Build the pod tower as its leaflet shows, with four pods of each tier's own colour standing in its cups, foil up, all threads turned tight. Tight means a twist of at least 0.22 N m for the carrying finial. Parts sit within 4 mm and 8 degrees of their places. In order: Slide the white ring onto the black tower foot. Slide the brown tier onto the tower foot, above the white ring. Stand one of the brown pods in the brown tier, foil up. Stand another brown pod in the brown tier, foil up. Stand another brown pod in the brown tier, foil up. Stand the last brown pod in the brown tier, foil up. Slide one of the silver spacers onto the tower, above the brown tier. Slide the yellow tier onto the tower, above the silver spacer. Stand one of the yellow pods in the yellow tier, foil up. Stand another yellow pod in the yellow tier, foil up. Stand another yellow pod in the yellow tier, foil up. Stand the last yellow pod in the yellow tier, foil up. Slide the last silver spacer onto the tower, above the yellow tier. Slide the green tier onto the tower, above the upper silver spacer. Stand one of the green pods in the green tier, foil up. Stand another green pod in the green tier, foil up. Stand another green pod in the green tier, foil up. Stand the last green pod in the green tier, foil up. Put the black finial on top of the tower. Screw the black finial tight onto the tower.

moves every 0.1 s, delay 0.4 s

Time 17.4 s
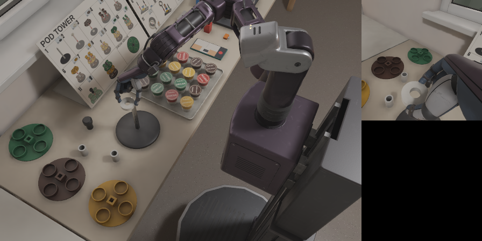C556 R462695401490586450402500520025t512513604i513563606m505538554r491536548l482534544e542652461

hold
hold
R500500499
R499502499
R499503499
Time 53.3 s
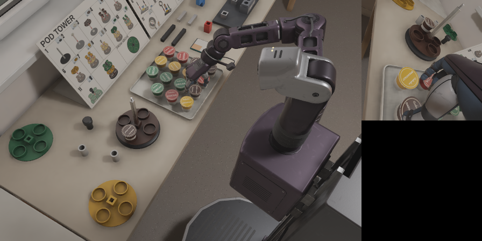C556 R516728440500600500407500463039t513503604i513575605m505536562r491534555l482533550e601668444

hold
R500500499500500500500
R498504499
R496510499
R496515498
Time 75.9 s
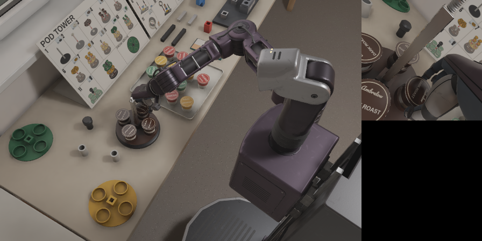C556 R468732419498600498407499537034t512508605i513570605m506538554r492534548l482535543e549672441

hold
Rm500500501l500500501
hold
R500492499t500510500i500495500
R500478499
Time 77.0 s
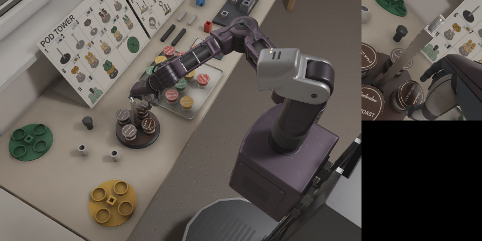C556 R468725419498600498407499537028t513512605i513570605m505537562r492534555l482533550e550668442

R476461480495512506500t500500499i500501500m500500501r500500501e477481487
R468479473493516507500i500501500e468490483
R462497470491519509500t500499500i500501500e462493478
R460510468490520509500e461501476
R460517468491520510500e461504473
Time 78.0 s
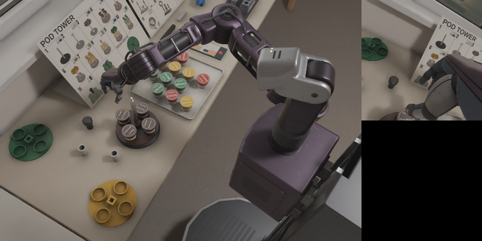C556 R447696402479597485427495568025t513513605i513565605m505537563r492534556l482533550e531650430

R475544479494513507500e481549469
R482549484496510505500e486551471
R490548490498506503500e494546478
R495541495499503502500e500538485
R499527499e504527493
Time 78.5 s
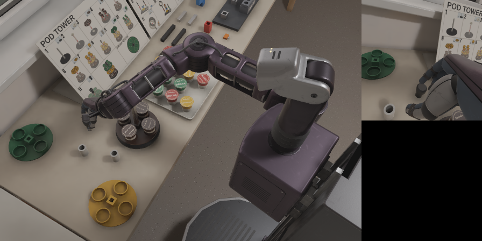C556 R428710388460590481453498588025t513513605i513565605m505537563r492534556l482533550e514662412

R501513500
hold
hold
hold
hold
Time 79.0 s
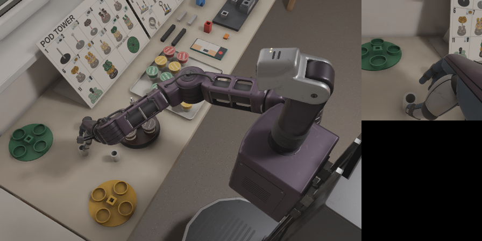C556 R423730383454587480462501592025t513513605i513565605m505537563r492534556l482533550e511682402

R501499500
hold
R501499500
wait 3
R495506499
R490513499
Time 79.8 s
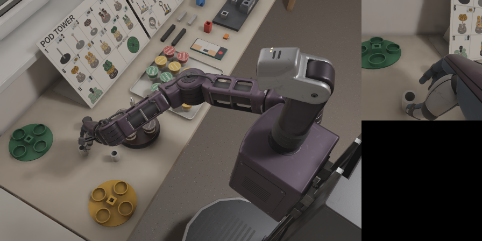C556 R423731384454587481462500592025t513513605i513565605m505537563r492534556l482533550e511683403

R491517498
R496517498e501516489
R500514499e502515493
R501510499
R500505499
hold
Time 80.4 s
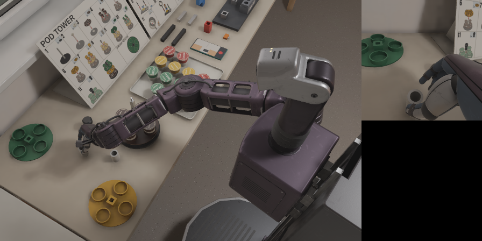C556 R420736383454587481462500592025t513513605i513565605m505537563r492534556l482533550e510686399

hold
R501499500
hold
Rt500512500i500488500
hold
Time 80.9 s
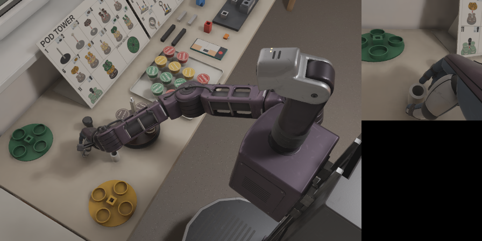C556 R420740383454587481462500592025t513513605i513565605m505537563r492534556l482533550e511690396

Rt500512500i500487500
Rt500502499i500496499
Rt501507497i502491497m500500498r500500498l500500499
Rt501513496i502486495m500500497l501500498
R501491500t501516495i502486495r500500497
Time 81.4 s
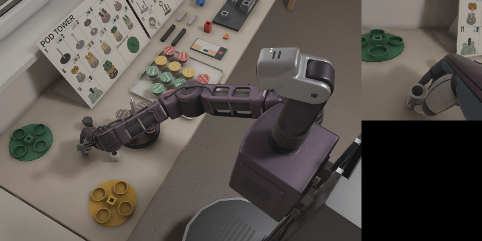C556 R420740383454587481462500592013t512521605i512557606m505537563r492534556l482533550e511690396

R503476501m500500497l501500498
R508461504t502516496m500500497r500500498l500500498
R516452509i502486496r500500498l500500498e507475531
R523448516m500500497r500500498l500500498e512463540
R529451520e514453541
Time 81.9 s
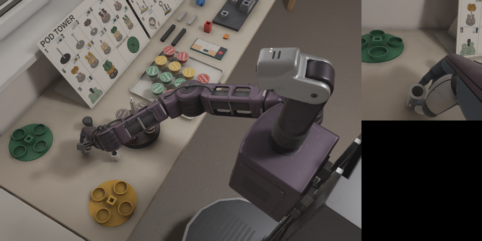C556 R420738383454587481462500592012t512521604i513555605m505537560r492534553l483533548e511689397

R534455523m500500497r500500498l500501498e520446541
R537459524
R538461526500499499500
R539462527t501514496m500501498r500501498l500501499e534434527
R540463527e537423520
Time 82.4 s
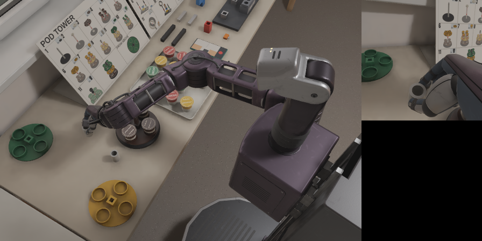C556 R430715390453586481462500592011t513522604i512556605m506537556r492533551l482533545e515675412

R541461528e542437518
R541466527e546469522
R542469529r499501499l500501499e549480522
R537482525e544490519
R526500517
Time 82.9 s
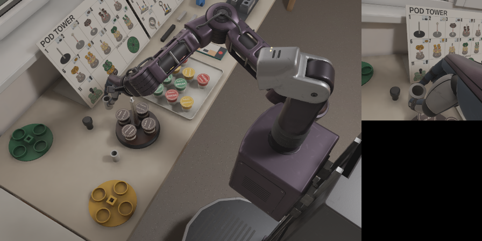C556 R448696404453586481461499592012t513522604i512556605m506538553r492534548l482534543e530647428

R514511508
R505509502
hold
hold
hold
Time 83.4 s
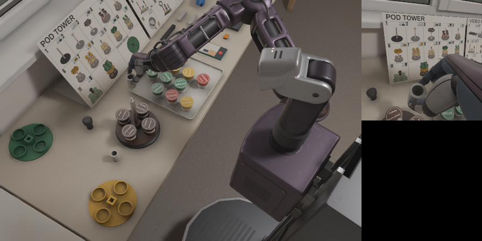C556 R465688416454587481461500592012t513522604i512556605m506538553r491535547l482535543e550638438

hold
hold
R499500498
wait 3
R498499488
R496500478e486490491
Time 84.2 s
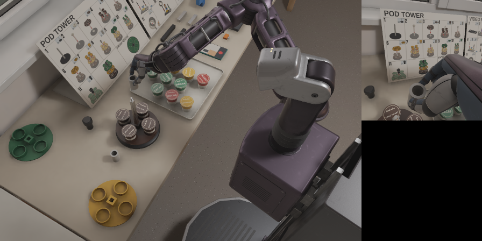C556 R466690416454587481461500592012t513522604i512556605m506538553r491535547l482535543e551640438

R495503474e483485487
R496506479
R499505488
hold
R500500499
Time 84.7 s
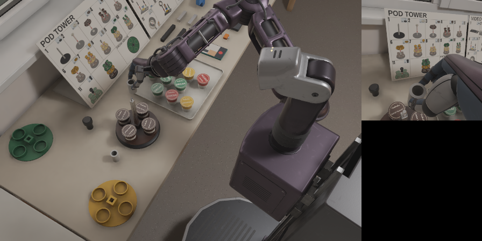C556 R465690411454587481461500592012t513522604i512556605m506538553r491535547l482535543e548639437

hold
hold
hold
R500501498
R500503498
R500505498
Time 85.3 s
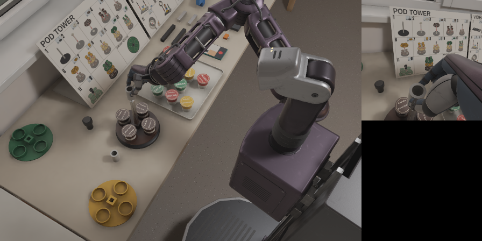C556 R464692407454587481461500592012t513522604i512556605m506538553r491535547l482535543e545636434

R500505499
R500505499
R500505498
R500505498t500514496i503484495r500501499
R500505498
R500505499
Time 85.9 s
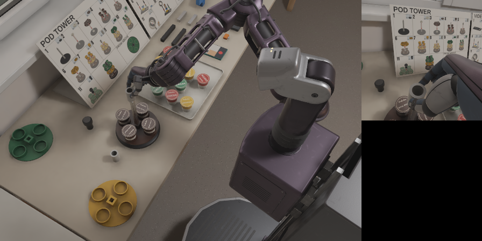C556 R464693407454587481461500592012t513522604i512556605m506538553r491535547l482535543e544638434

R500506499
R500505499
R500505499
R500505498
R500504498
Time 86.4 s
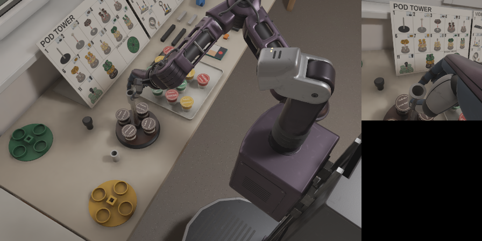C556 R464696407454587481461500592011t512523604i513556605m506538553r491536547l482535542e543639435

hold
hold
Rt503514496
hold
R500502499
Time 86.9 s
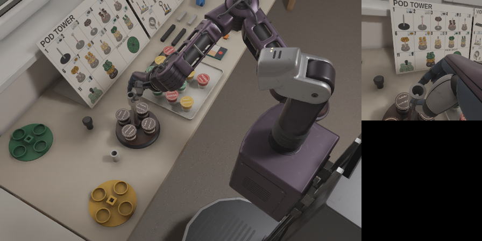C556 R464699407454587481461500592011t511523604i513556605m506538553r491536547l482535542e543641435

R500512499e497505500
R500525499e494513501
R500534498e491521501
R500538499e491525501
R500537499e492525501
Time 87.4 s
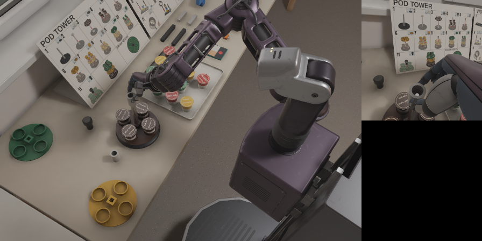C556 R464699407454587481461500592011t512522604i513556605m506538553r491536547l482535542e543641435

R500534499e493524500
R500529498e494521500
R500526498e496518500
R500520498
R500516499
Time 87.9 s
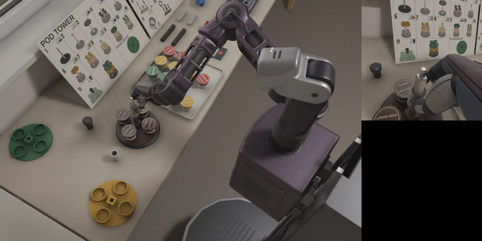C556 R464716407454587480461500592012t513522604i513556605m506538553r491536547l482535542e539651435

R500508499
hold
hold
hold
Rt502511498i501488497
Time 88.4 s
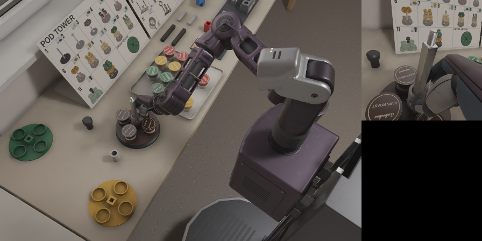C556 R464727407454587481461500592012t513522604i513556605m506538553r491536547l482535542e537660435

Rt500504499i500496499
Rt500499500i500501500
Rt500497500i501503500
Rt500495500i501505500
Rt500494500i500506500m500499504r500499503l500499503
Rt500496500m500500505l500499502
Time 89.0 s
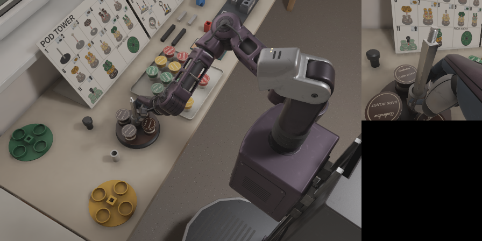C556 R464728407454587481461500592012t513522604i513556605m506538553r491536547l482535542e537660435

Ri499502500m500500505r500498506l501498505
Rm500500505r500499503l500499502
Rm500499504l501498503
Rm500499504r500500502l500499502
Rl501499502
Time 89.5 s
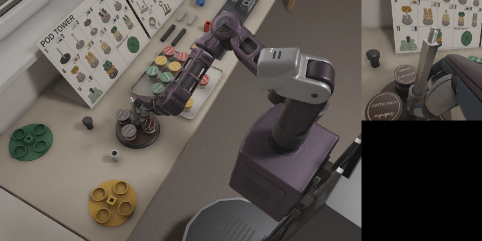C556 R464728407454587481461500592021t512516604i513563606m506537556r491535549l482534544e537660435

hold
Rr500500502l500500501
R500492499t500488500i500512500
R500477499t500482500i500518500
R500461499l500501501e507470501
R500449499e508463499
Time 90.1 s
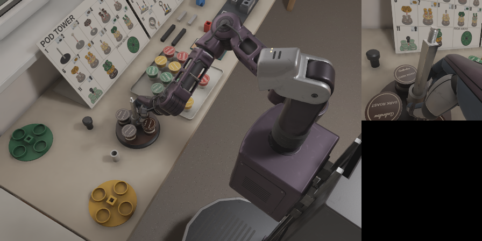C556 R464728407454587481461500592022t512515604i513563606m506536562r492534554l482532549e537660435

R500444498e511460498
R500441498e513461497
R498451491500497499500
R495469477500493499500
R492493463500490500500
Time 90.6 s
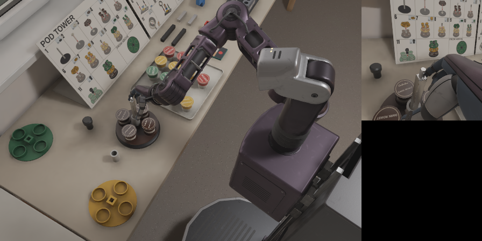C556 R464712407454587481461500592048t512498604i513581606m506536562r492534555l482533550e539651435

R490513456500487500500e476506487
R489525452500486500500e471515486
R489529451500486500500e470519485
R490530449500485501500e470521483
R490530450500485501500e470521479
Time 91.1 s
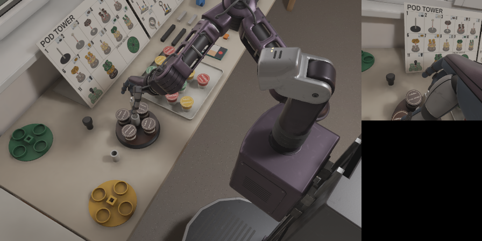C556 R462696397457587476452500588049t512497604i513581606m506536562r492534555l482533550e540638432

R490529451500486500500e471523477
R490530451500486500500
R489530451499485500500e478537481
R489529451499485500500e480539479
R490529452500486501500
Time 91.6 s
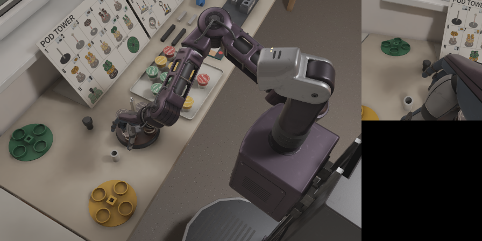C556 R457711373464587466432500573049t512497604i513581606m506536562r492534555l482533550e525647424

R490530453500486501500e488553478
R492530461500489501500e496557484
R495529476500493500500e502551488
R498522489e504533493
R500511496
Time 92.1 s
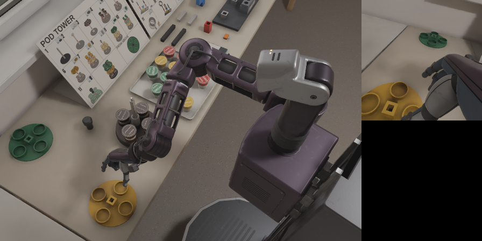C556 R452726348473587458416500554049t512497604i513581606m506536562r492534555l482533550e513663412

hold
hold
hold
hold
hold
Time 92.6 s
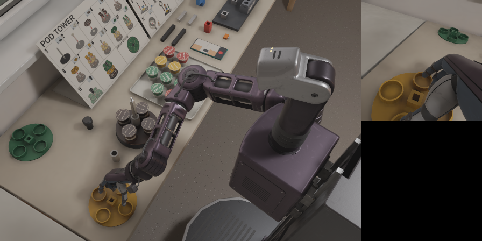C556 R451736339477587456411500546049t512497604i513581606m506536562r492534555l482533550e513683406

R500500500
hold
hold
R501500500
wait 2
R498507500500499500500e503510500
R495514501500498500500e506520499
R496518501e509527498
R498517500e510527497
R500514499e509522497
R500510499e506516497
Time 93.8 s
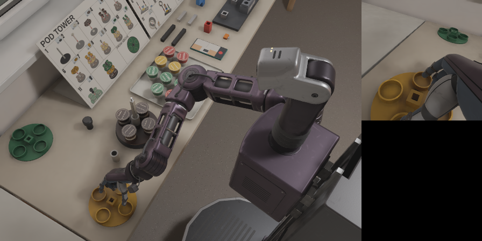C556 R450737339477587456411500546049t512497604i513581606m506536562r492534555l482533550e513684406

hold
R500502500
hold
hold
R501500499
